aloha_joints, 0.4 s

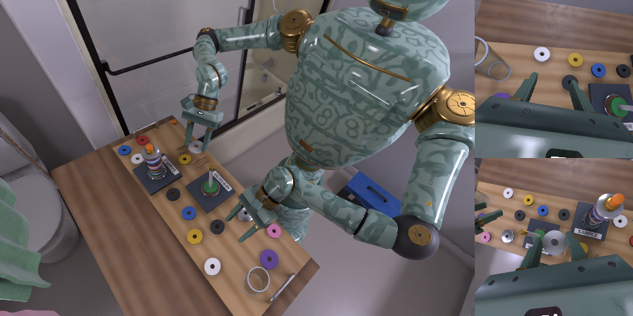R joints 59 57 -58 123 83 -88 -120, 482 -209 1039, 47 24 -85, 45 -90 0, 47. L joints 72 25 -95 103 48 -85 -74, 530 51 939, 66 -9 -74, -17 -99 -3, 62. Torso joints 389. Base. Camera 734 177 1597, -46 -38 -80, -74 67 11
[1.251, 0.431, -1.658, 1.794, 0.845, -1.489, -1.293, 0.57, 1.022, 0.988, -1.004, 2.150, 1.447, -1.535, -2.100, 0.42, 0.389, 0.000, 0.000, 0.000]

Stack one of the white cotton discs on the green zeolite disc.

[1.251, 0.429, -1.658, 1.794, 0.845, -1.491, -1.291, 0.57, 1.105, 0.774, -1.084, 2.113, 1.431, -1.668, -1.958, 0.35, 0.389, 0.000, 0.000, 0.000]
